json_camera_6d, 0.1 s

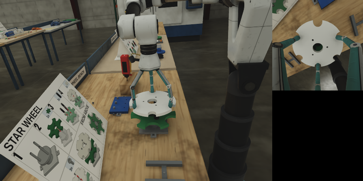R 65 43 761, 10 89 45, 90 -27 33, 144, tips 0 -77 199, 69 39 200, -68 40 200. Base. Camera 515, -9 -89 -45
{"arm": {"position": [0.065, 0.043, 0.761], "rotation": [-0.416, -0.377, 0.827, 0.904, -0.268, 0.333], "gripper": 0.144, "thumb": [0.000, -0.077, 0.199], "index": [0.069, 0.039, 0.200], "middle": [-0.068, 0.040, 0.200]}, "base": [0.000, 0.000, 0.000]}

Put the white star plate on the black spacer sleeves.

{"arm": {"position": [0.066, 0.046, 0.762], "rotation": [-0.416, -0.377, 0.827, 0.904, -0.268, 0.333], "gripper": 0.129, "thumb": [0.000, -0.046, 0.201], "index": [0.028, 0.014, 0.201], "middle": [-0.029, 0.017, 0.201]}, "base": [0.000, 0.000, 0.000]}
